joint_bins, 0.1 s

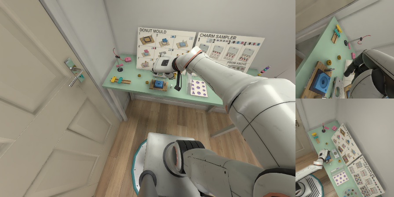R joints -6 -20 132 37 40 -119, 520 132 115, 49 -13 -86, 30 95 3, 55, tips 21 13 177, 21 116 178, 9 62 105, -14 57 94, -30 55 85. Torso joints 330. Base. Camera 10 166 584, 55 7 -83, 13 -99 0

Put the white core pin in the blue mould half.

124 127 130 112 117 161 77 128 130 126 129 125 121 128 128 128 128 128 128 128 128 128 128 128 128 128
